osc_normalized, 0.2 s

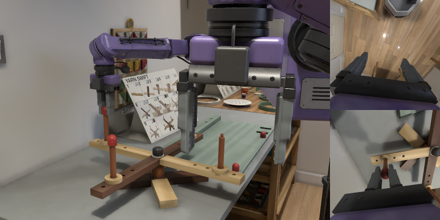R 617 -219 206, 0 0 -100, -90 43 0, 23. L 261 500 354, 0 0 -100, -98 21 0, 94. Base. Camera 295 887 490, 11 -96 -24, -99 -11 0

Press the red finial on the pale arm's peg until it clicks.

[0.000, 0.001, 0.006, 0.000, 0.000, 0.000, 0.99, 0.000, 0.000, 0.000, 0.000, 0.000, 0.000, -1.00, 0.000, 0.000, 0.000]
